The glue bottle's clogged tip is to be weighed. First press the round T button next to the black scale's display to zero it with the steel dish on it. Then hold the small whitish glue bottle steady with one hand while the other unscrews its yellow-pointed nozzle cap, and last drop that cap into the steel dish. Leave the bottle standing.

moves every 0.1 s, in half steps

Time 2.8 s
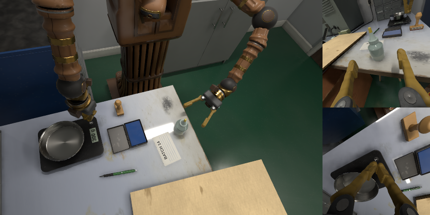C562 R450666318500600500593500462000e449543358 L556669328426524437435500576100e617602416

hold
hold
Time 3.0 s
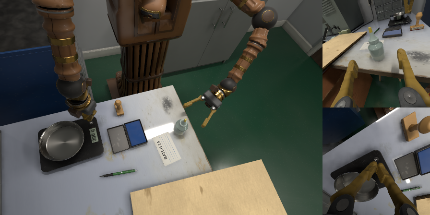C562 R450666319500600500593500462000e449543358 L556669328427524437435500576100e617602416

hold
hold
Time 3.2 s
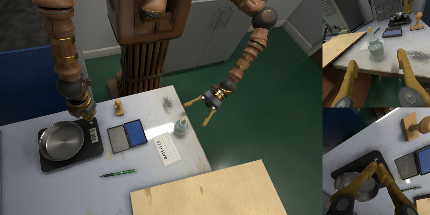C562 R450666319500600500593500462000e449543358 L556670328426524437435500576100e617602416

R496498504 L497496506
R496496504 L497496508
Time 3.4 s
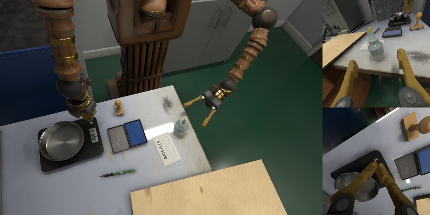C562 R450666319500600500593500462000e449543358 L556669328426524437435500576100e617602416

hold
hold
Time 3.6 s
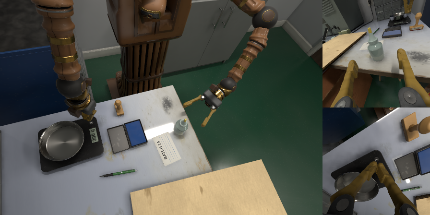C562 R450666319500600500593500462000e449543358 L556669329426524437435500576100e617602416

hold
R498502502
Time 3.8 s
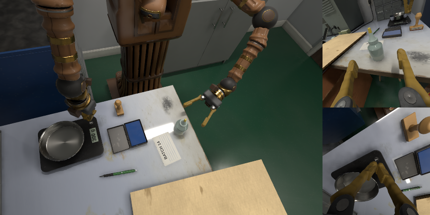C562 R450666319500600500593500462000e449543358 L556669329426524437435500576100e617602416

R498514502
R498528502
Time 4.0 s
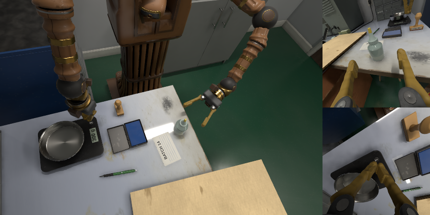C562 R450667319500600500593500462000e449543358 L556669329426524437435500576100e617602416

R498540500
R498546500
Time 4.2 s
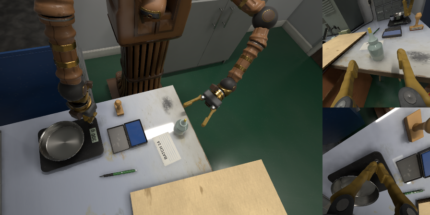C562 R450671318500600500593500462000e449546356 L556669329426524437435500576100e617602416

R498546500
R498540502
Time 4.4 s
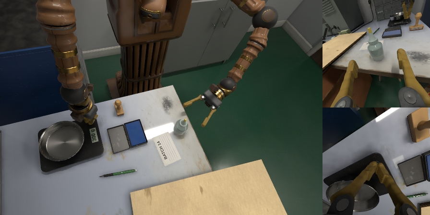C562 R450675318500600500593500462000e449549354 L556669329426524437435500576100e617602416

R498532502
R498526502
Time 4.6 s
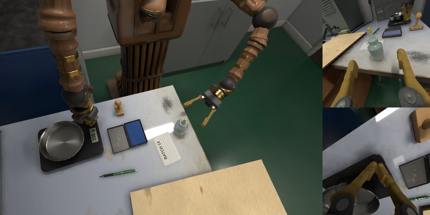C562 R450678318500600500593500462000e448552353 L556669329426524437435500576100e617602416

R498516504
hold
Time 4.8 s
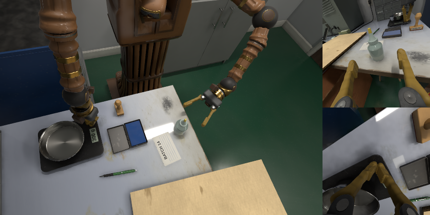C562 R450678318500600500593500462000e448553352 L556669329426524437435500576100e617602416

R498508504
hold
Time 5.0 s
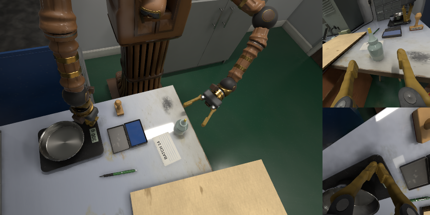C562 R450678318500600500593500462000e448553352 L556669329426524437435500576100e617602416

hold
R502482504500506500500 L483504488
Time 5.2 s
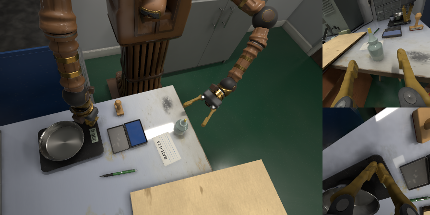C562 R450678318500600500593500462000e448553352 L556669329426524437435500576100e617602416

R510452503500512500500 L467510473
R530418503500518500500 L449516459
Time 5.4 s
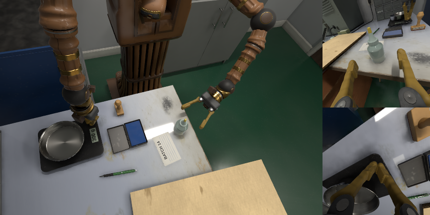C562 R451674318500600500591500459000e449551353 L552671326426524437435500576100e615603414

R553396503500522500500 L441518454
R579396504500524500500 L441518454
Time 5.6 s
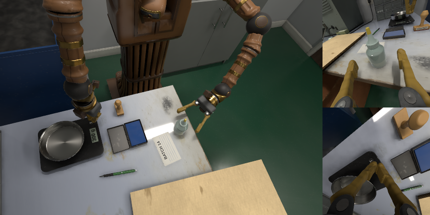C562 R454667318500600499589500454000e453544357 L549672322426524437435500576100e611606411

R595406502500526500500 L446516459
R609422503502526500500 L457512470
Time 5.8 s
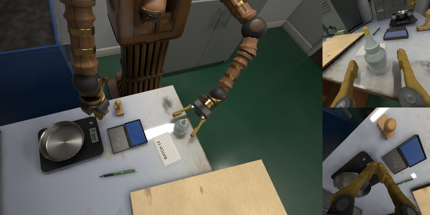C562 R464657318500600499584500446000e459539363 L543674317426524437435500576100e606608407

R611436503502526500500 L468508481
R581458504e545510509 L483504490
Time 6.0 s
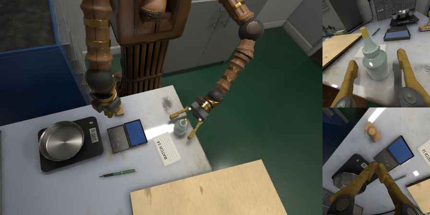C562 R471653318500600500581500441000e467536367 L541674316426524437435500576100e603609405

R543478504500510500500e490514485
Re450516465
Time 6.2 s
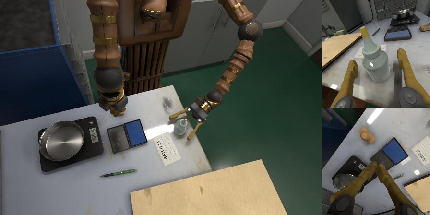C562 R477651318500600500579500438000e468535369 L540675315426524437435500576100e602610404

Re437522456
R500498502e435526456 L499498506
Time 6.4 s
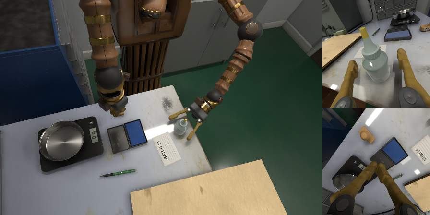C562 R477651318500600500578500438000e462535367 L540675315426524437435500576100e602610404

Re433532457
Re433536457
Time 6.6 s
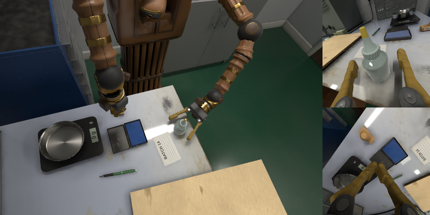C562 R477651318500600500578500438000e456535365 L540675315426524437435500576100e602610404

Re431540457
Re431546455
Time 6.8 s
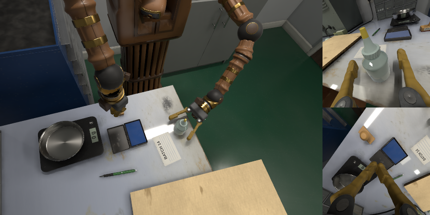C562 R477651318500600500578500438000e449536363 L540674315426524437435500576100e603610404

Re429554455
Re427560457
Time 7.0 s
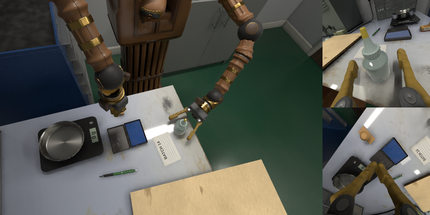C562 R477651318500600500578500438000e443538361 L540675315426524437435500576100e602610404

Re427568457
R520490502500504500540e460562462 L499498506500500500460
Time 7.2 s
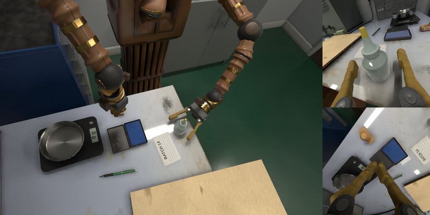C562 R477651318500600500578500438000e436542359 L540675315426524437435500576100e603610404

R561478502500512500540e517546468 L499498506500500500460
R603468501500520500540e574530474 L499500506500500500460
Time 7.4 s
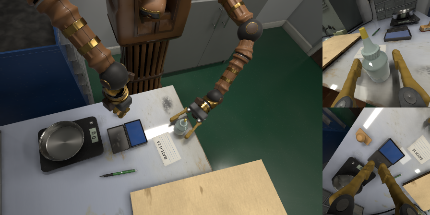C562 R482649318500600500576500435020e433544357 L540675315426524437435500576069e603610404

R627466503498524500540e606524479 L501500506500500500461
R635470504500526500526e619528484
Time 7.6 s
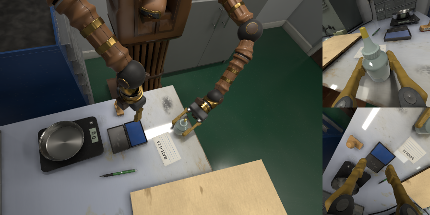C562 R491647318500600500572500431051e441544357 L540675315426524437435500576051e602610404

R635476504500526498500e621538487
R637482506500526498500e622548489
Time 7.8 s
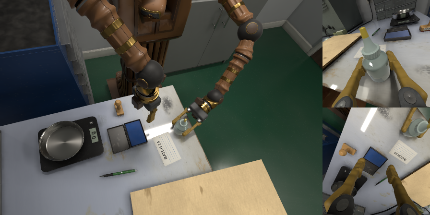C562 R505644317500600500565501424056e450545357 L540675315426524437435500576050e602610404

R637486506498526498500e622558491
R635494506498526498500
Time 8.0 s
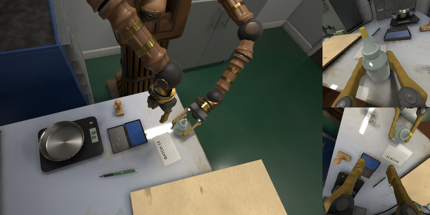C562 R517643317499600500559501419056e459547357 L540675315426524437435500576050e602610404

R635502504500526498500
R625512505500524498500
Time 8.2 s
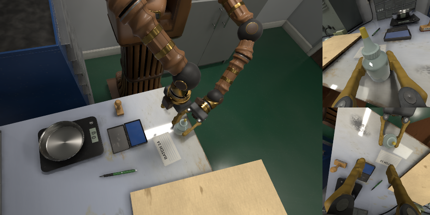C562 R528643317500600501552501415056e469550358 L540675315426524437435500576050e602610404

R609520507500522498500
R581526506498516500500e580602500
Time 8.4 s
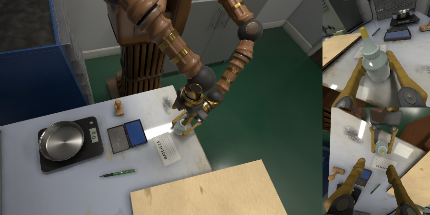C562 R538645318500600501547501412056e478556359 L540675315426524437435500576050e602610404

R551530505498512498500
R524526503498508498500
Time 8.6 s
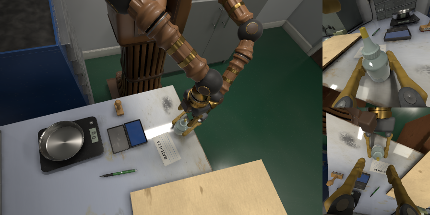C562 R542648318499600501544501410056e482561359 L540675315426524437435500576050e602610404

R508516503
hold
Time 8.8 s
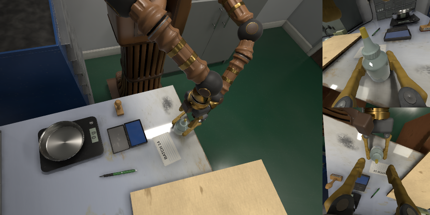C562 R543649318500600500542500409056e483563359 L540675315426524437435500576050e602610404

hold
hold
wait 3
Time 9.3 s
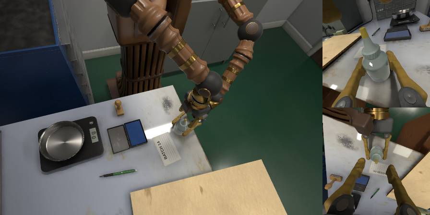C562 R543650318500600500543500409056e483563359 L540675315426524437435500576050e602610404

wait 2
R496516504
R496534504
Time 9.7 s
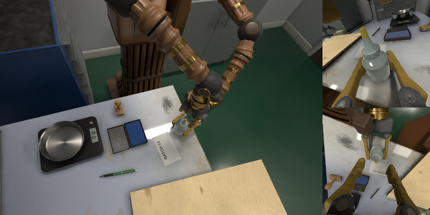C562 R543650317500600500542500409056e483563359 L540675315426524437435500576050e602610404

R497554506
R496560504
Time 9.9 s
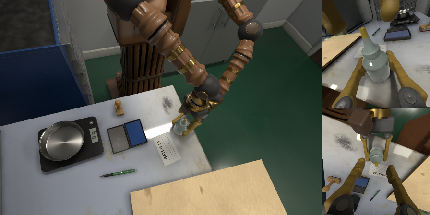C562 R543654318500600500543500410056e484566358 L540675315426524437435500576050e602610404

R497560506
R496552504
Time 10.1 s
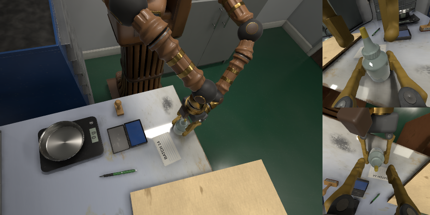C562 R543660317500600500543500410056e485569358 L540675315426524437435500576050e602610404

R497540506
R496530504
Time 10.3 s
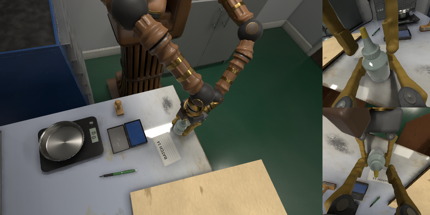C562 R543664318500600500543500410056e486572358 L540675315426524437435500576050e602610404

hold
hold
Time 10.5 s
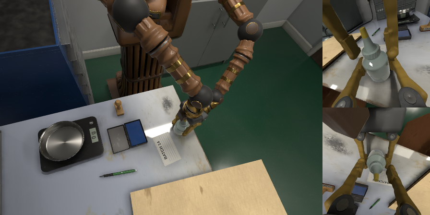C562 R543666317500600500543500410056e486573358 L540675315426524437435500576050e602610404

R497500506
R497498506500500500464
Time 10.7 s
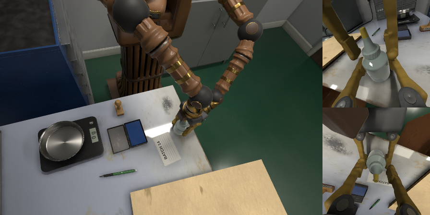C562 R543666317500600500543500410056e486573358 L540675315426524437435500576050e602610404

hold
hold
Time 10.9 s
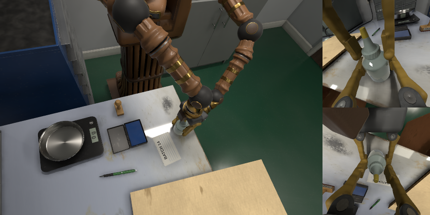C562 R543666318500600500543500409035e487574358 L540675315426524437435500576050e602610404

hold
hold
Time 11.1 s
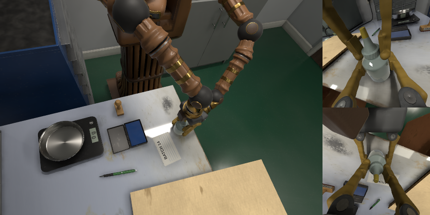C562 R543666318500600501542501409032e487574358 L540675315426524437435500576050e602610404

hold
hold
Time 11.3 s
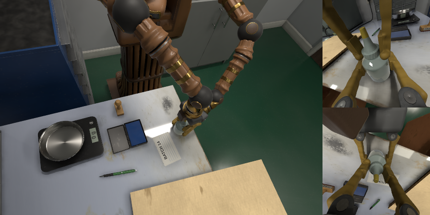C562 R543666318500600501542501409031e487574358 L540675315426524437435500576050e602610404

hold
R496496504498484500500
R496496504498466500500
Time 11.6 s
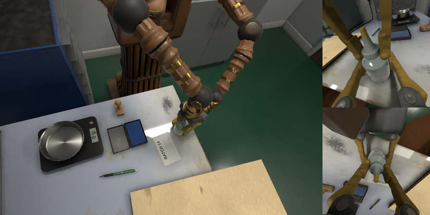C562 R543666317500600500544500410031e487574358 L540675315426524437435500576050e603610404

R497496506500440500500
R497496506500416500500e497552490
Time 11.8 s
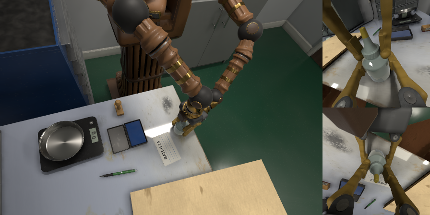C562 R543666317500600500554500416031e486574357 L540675315428524435433500575050e603610405

R497496506500390500500
R497496506500372500500
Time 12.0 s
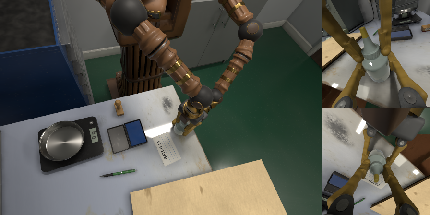C562 R543666317500600500576500435031e485575356 L540675315427524436434500575050e603610405

R495496507500362500500
R497496506500360500500
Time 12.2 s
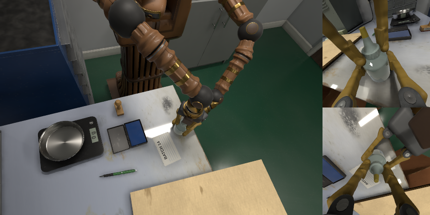C562 R543666317499600500595501470031e484576355 L540675315426524437435500576050e603610404

R497496506500360500500
R497496506500360500500e501552494
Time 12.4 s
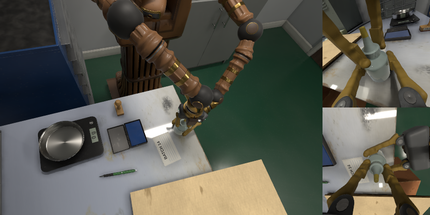C562 R543666317500600500600500500031e483576355 L540675315426524437435500576050e603610404

R495496507502360500500
R495496507502360500500
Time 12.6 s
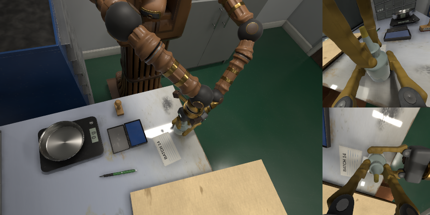C562 R543666317500600500592501540031e482578354 L540675315426524437435500576050e603610404

R495496507502360500500
R495496507500358500500
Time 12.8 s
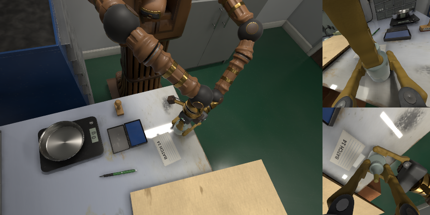C562 R543666317500600500568500573031e481579353 L540675315426524437435500576050e603610404

R495496507500358500500e506550497
R494496505500360500500
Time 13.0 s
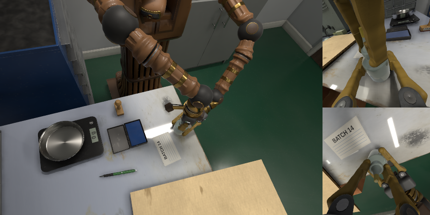C562 R543666318500600500522500597031e480580353 L540675315426524437435500576050e603610404

R494496505500360500500
R494496505500360502500
